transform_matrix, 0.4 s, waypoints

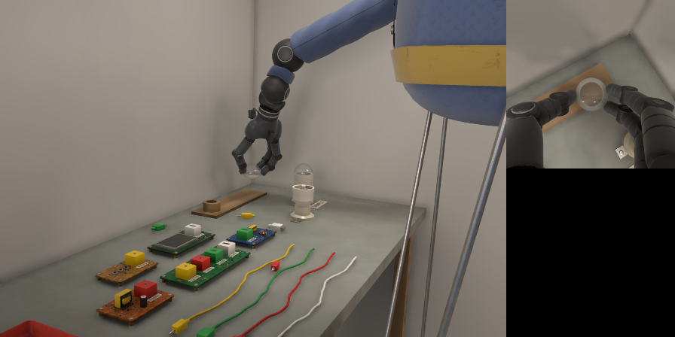R 629 -867 99, 32 -29 -90, -67 -74 -1, 42, tips 0 -32 176, 15 33 178, -15 32 178. Base. Camera 137 569 408, 32 -93 -20, -94 -33 2
matrix: 0.667 -0.671 0.325 0.629 -0.607 -0.742 -0.286 -0.867 0.432 -0.007 -0.902 0.099; gripper: 0.042; thumb: 0.000 -0.032 0.176; index: 0.015 0.033 0.178; middle: -0.015 0.032 0.178
base: 0.000 0.000 0.000

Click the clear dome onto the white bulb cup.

matrix: 0.675 -0.665 0.320 0.557 -0.602 -0.747 -0.280 -0.816 0.425 -0.003 -0.905 0.134; gripper: 0.027; thumb: 0.000 -0.018 0.172; index: 0.015 0.021 0.175; middle: -0.015 0.020 0.175
